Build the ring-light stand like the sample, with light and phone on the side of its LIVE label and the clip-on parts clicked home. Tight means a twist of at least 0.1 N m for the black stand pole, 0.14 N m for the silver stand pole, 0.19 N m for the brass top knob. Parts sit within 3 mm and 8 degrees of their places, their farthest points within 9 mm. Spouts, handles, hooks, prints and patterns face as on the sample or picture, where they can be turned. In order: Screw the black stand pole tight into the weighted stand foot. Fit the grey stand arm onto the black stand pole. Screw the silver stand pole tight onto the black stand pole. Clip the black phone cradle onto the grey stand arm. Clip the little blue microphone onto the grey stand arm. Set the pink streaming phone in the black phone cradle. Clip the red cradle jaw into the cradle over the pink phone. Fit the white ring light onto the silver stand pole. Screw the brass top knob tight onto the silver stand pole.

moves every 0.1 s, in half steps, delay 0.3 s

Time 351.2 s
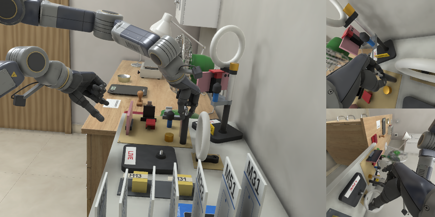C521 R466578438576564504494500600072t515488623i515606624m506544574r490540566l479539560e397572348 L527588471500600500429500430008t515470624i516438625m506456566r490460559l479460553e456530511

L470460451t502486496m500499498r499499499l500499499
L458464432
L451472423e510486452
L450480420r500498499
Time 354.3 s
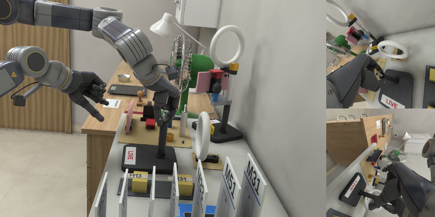C521 R466578438576564504494500600072t515488623i515606624m506544574r490540566l479539560e397572348 L509583440499600501429500429009t515471624i516437625m506455564r490457556l478458552e458526492

Lm500500502
Lt501497500i500504500r500500501
Lt501489498i501511498r500500501l500500501
Lt501483496i502517496m500500501
Lt497483496i503518495
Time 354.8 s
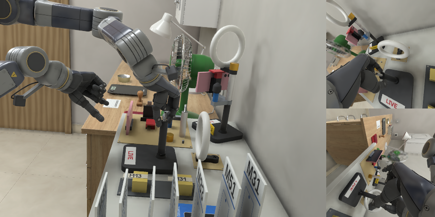C521 R466578438576564504494500600072t515488623i515606624m506544574r490540566l479539560e397572348 L509583440499600501429500429015t516474624i515433625m507455567r490458560l479459554e458527492

hold
Lm500500501r500500501
Lt498483495i503517494
Lt499482495i504518494l501500501
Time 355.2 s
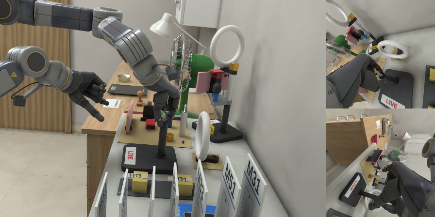C521 R466578438576564504494500600072t515488623i515606624m506544574r490540566l479539560e397572348 L509583440499600501429500429008t515469624i516438625m507455568r490458561l478459555e458526492

Lt499481495
Lt500481496i502518494
Lt502480496i500518494
Li499518494
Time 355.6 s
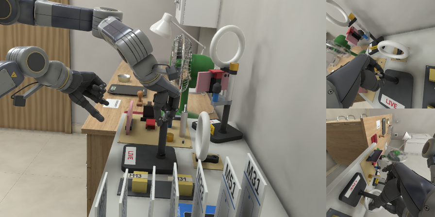C521 R466578438576564504494500600072t515488623i515606624m506544574r490540566l479539560e397572348 L509583440499600501429500429006t511469624i521439626m507455569r490458561l479459556e458526492

Lt497497500i503503500
Lt496500500i503500500
Lt496502500i504498500
Lt498503500i501497500
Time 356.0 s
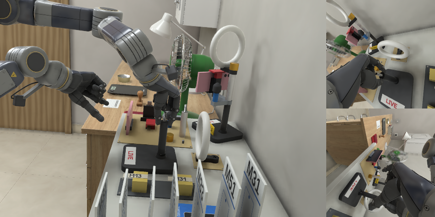C521 R466578438576564504494500600072t515488623i515606624m506544574r490540566l479539560e397572348 L509583440499600501429500429000t504464624i527443626m507455569r490458562l479459556e458526492

Lt504506500i496494500
Lt511508500i490492500
Lt515506500i487494500
Lt511502499i489498499
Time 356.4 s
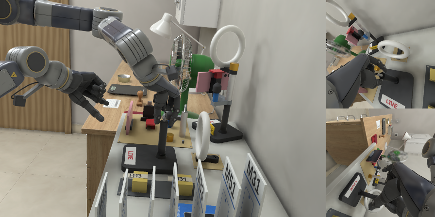C521 R466578438576564504494500600072t515488623i515606624m506544574r490540566l479539560e397572348 L509583440499600501429500429004t501467624i530441626m507455569r490458562l479459556e458527492

Lt506494498i495507498
Lt502486497i500515497
Lt501482496i502518496
Lt497484496i503517495
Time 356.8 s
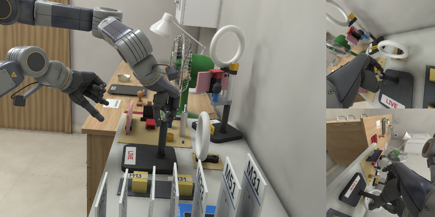C521 R466578438576564504494500600072t515488623i515606624m506544574r490540566l479539560e397572348 L509583440499600501429500429013t516473624i516435625m507455569r490458562l479459556e458527492

hold
Lt498483495i504517494
Lt498482495i504517494
Lt499481495i504518494
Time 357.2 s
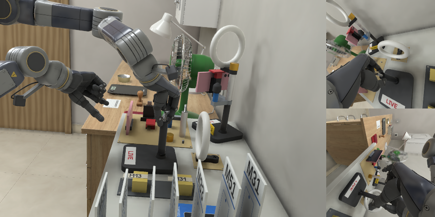C521 R466578438576564504494500600072t515488623i515606624m506544574r490540566l479539560e397572348 L509583440499600501429500429008t515469624i515438626m507455569r490458562l479459556e458526492

hold
Lt502481496i501518494
Lt503481496i499518494
Lt504481496
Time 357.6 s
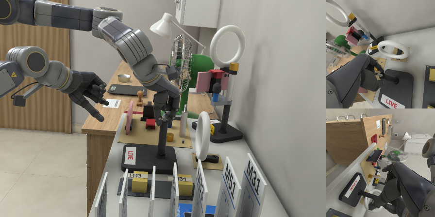C521 R466578438576564504494500600072t515488623i515606624m506544574r490540566l479539560e397572348 L509583440499600501429500429006t509468624i522440626m507455569r490458562l479459556e458526492

Lt497498500i503501500
Lt496502500i504498500
Lt497503500i504497500
Lt501505500i499495500
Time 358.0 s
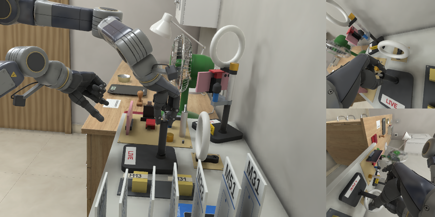C521 R466578438576564504494500600072t515488623i515606624m506544574r490540566l479539560e397572348 L509583440499600501429500430000t503464624i527444626m507455569r490458562l479459556e458526492

Lt508507500i492493500
Lt514507500i487493500
Lt513505500i487495500
Lt508498499i493503499
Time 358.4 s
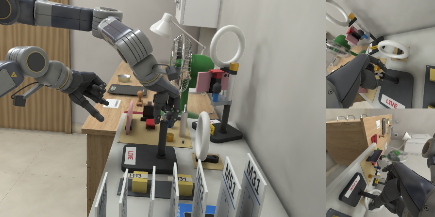C521 R466578438576564504494500600072t515488623i515606624m506544574r490540566l479539560e397572348 L509583440499600501429500429006t502468624i529439626m507455569r490458562l479459556e458527492

Lt503489498i498512498
Lt501482496i502518495
Lt498484496i503517495
L497500501t497484496i503517495
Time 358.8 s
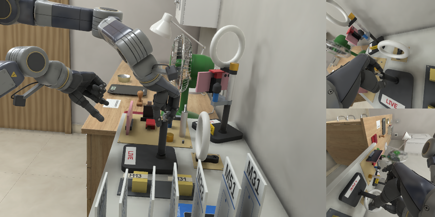C521 R466578438576564504494500600072t515488623i515606624m506544574r490540566l479539560e397572348 L509583440499600501429500429011t516472624i516436625m507455569r490458562l479459556e458527492

Li503517494
Lt498483495i503517494
Lt499482495i504518494
Lt499481495i504518494
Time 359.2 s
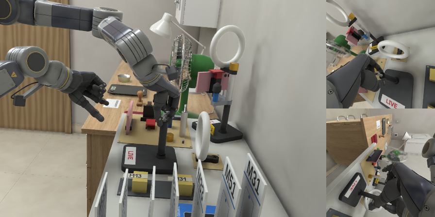C521 R466578438576564504494500600072t515488623i515606624m506544574r490540566l479539560e397572348 L509583440499600501429500429008t514469624i516438626m507455569r490458562l479459556e458526492

Lt500480496
Li500518494
Lt504481496i498518494
Lt497498500i503503500
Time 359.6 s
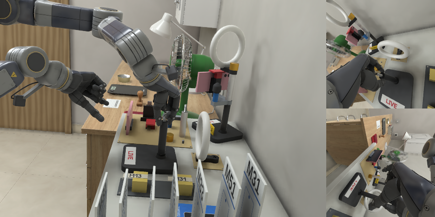C521 R466578438576564504494500600072t515488623i515606624m506544574r490540566l479539560e397572348 L509583440499600501429500429005t509468624i523440626m507455569r490458562l479459556e458527492

Lt496501500i503499500
Lt496502500i504498500
Lt499503500i501496500
Lt505507500i495493500
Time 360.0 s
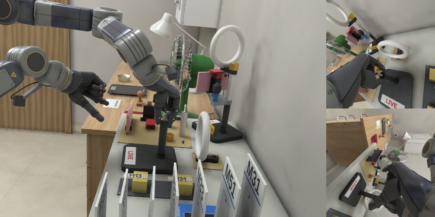C521 R466578438576564504494500600072t515488623i515606624m506544574r490540566l479539560e397572348 L509583440499600501429500429001t503465624i528443626m507455569r490458562l479459556e458527492

Lt512508500i489493500
Lt515506500i487495500
Lt511501499i491500499
Lt505492498i496508498
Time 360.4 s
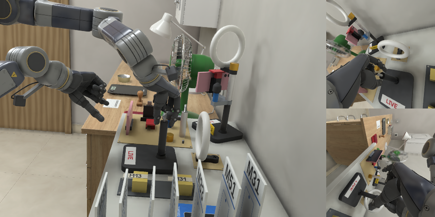C521 R466578438576564504494500600072t515488623i515606624m506544574r490540566l479539560e397572348 L509583440499600501429500429008t504470624i527437626m507455569r490458562l479459556e458527492

Lt502484496i501516496
Lt501482496i502518496
Lt497484496i503517495
hold
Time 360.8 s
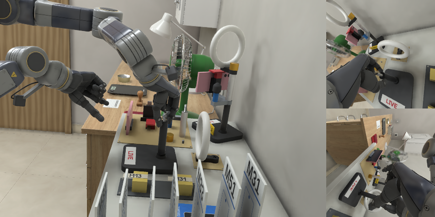C521 R466578438576564504494500600072t515488623i515606624m506544574r490540566l479539560e397572348 L509583440499600501429500429009t517470623i515437625m507455569r490458562l479459556e458527492

Lt497483495i504517494
Lt498482495
Li504518494
Lt500481496
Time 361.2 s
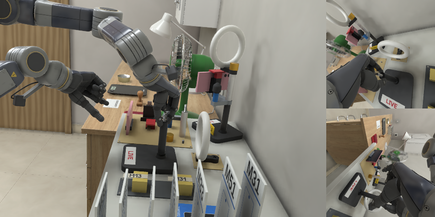C521 R466578438576564504494500600072t515488623i515606624m506544574r490540566l479539560e397572348 L509583440499600501429500429008t514469624i516438626m507455569r490458562l479459556e458527492

Lt501480496i501518494
Li498518494
hold
Lt497499500i503501500
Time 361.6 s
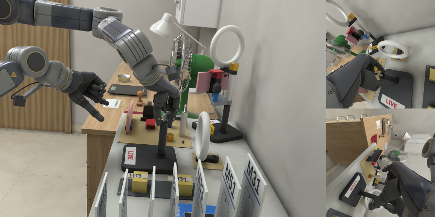C521 R466578438576564504494500600072t515488623i515606624m506544574r490540566l479539560e397572348 L509583440499600501429500429004t507467624i524441626m507455569r490458562l479459556e458527492

Lt496502500i504498500
Lt497503500i503496500
Lt502506500i497494500
Lt509508500i491492500
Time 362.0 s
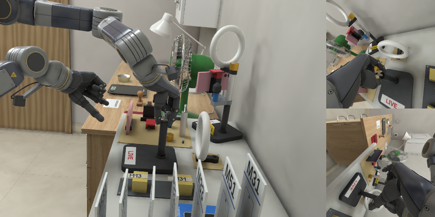C521 R466578438576564504494500600072t515488623i515606624m506544574r490540566l479539560e397572348 L509583440499600501429500429000t502465624i529444626m507455569r490458562l479459556e458527492

Lt514507500i486494500
Lt513503500i489498500
Lt507496499i494505499
Lt503487497i500513497
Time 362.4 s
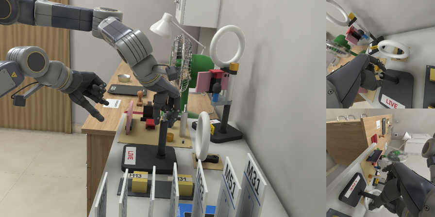C521 R466578438576564504494500600072t515488623i515606624m506544574r490540566l479539560e397572348 L509583440499600501429500429011t507471624i524436626m507455569r490458562l479459556e458527492

Lt501482496i502518495
Lt498484496i503517495
Lt497484496
Li504517494
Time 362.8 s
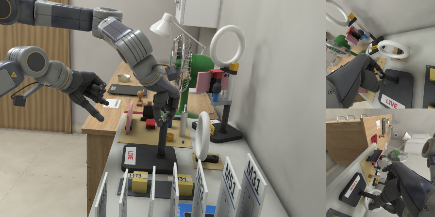C521 R466578438576564504494500600072t515488623i515606624m506544574r490540566l479539560e397572348 L509583440499600501429500429008t516470624i515438625m507455569r490458562l479459556e458527492

Lt498483495
Lt499482495i504518494
Lt500481496
Lt501480496i501518494
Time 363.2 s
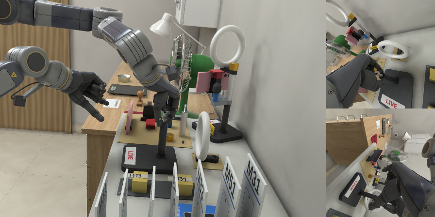C521 R466578438576564504494500600072t515488623i515606624m506544574r490540566l479539560e397572348 L509583440499600501429500429007t512469624i518438626m507455569r490458562l479459556e458527492

Li499518494
Lt505481496
Lt497499500i502502500
Lt496502500i503498500
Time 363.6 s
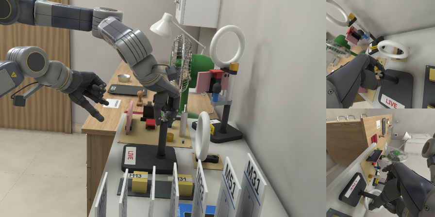C521 R466578438576564504494500600072t515488623i515606624m506544574r490540566l479539560e397572348 L509583440499600501429500429002t505465624i526442626m507455569r490458562l479459556e458527492

Lt496503500i503497500
Lt500505500i500495500
Lt507507500i494493500
Lt513507500i488493500
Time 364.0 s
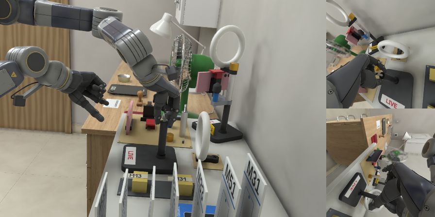C521 R466578438576564504494500600072t515488623i515606624m506544574r490540566l479539560e397572348 L509583440499600501429500429002t500465624i530442626m507455569r490458562l479459556e458527492

Lt514505500i487495500
Lt510499499i492502499
Lt505491498i498510498
Lt502484496i502517496
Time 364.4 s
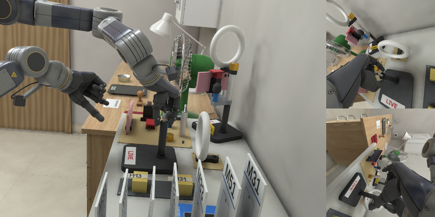C521 R466578438576564504494500600072t515488623i515606624m506544574r490540566l479539560e397572348 L509583440499600501429500429013t512473624i519434626m507455569r490458562l479459556e458527492

Lt497483496i502518495
Li502517495
Li503517495
L497500501t498483495i504517494
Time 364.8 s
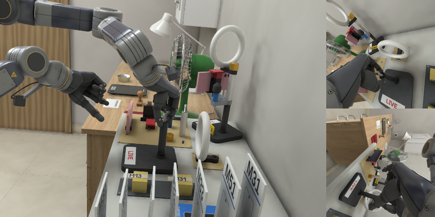C521 R466578438576564504494500600072t515488623i515606624m506544574r490540566l479539560e397572348 L509583440499600501429500429008t516470624i516438625m507455569r490458562l479459556e458527492

Lt498482495i504518494
Lt499481495i504518493
Lt500480496i502518494
Li500518494
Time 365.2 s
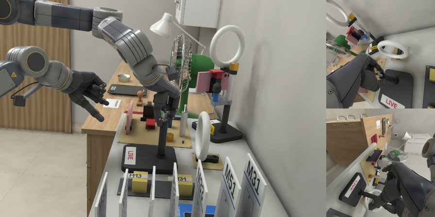C521 R466578438576564504494500600072t515488623i515606624m506544574r490540566l479539560e397572348 L509583440499600501429500429007t512469624i519439626m507455569r490458562l479459556e458527492

Lt504481496
Lt498497500i503503500
Lt497500500i504500500
Lt496502500i505498500
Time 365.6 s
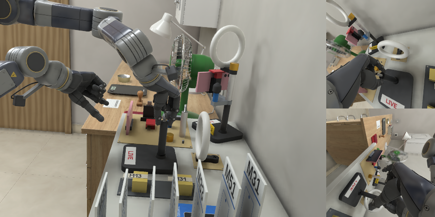C521 R466578438576564504494500600072t515488623i515606624m506544574r490540566l479539560e397572348 L509583440499600501429500429001t504465624i526442626m507455569r490458562l479459556e458527492

Lt498503500i502497500
Lt504506500i496494500
Lt511507500i490493500
Lt514506500i486494500
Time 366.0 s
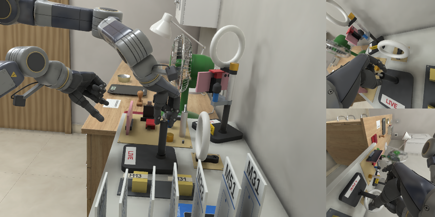C521 R466578438576564504494500600072t515488623i515606624m506544574r490540566l479539560e397572348 L509583440499600501429500429003t500467624i531441626m507455569r490458562l479459556e458527492

Lt511502499i489499499
Lt506494498i495507498
Lt503486497i501515497
Lt501482496i502517496
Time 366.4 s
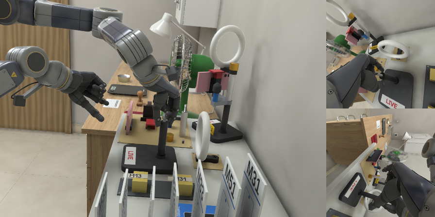C521 R466578438576564504494500600072t515488623i515606624m506544574r490540566l479539560e397572348 L509583440499600501429500429013t515473624i516434626m507455569r490458562l479459556e458527492

Lt498484496i503517495
Lt497484496
Lt497484495i504517494
L497500501t498483495
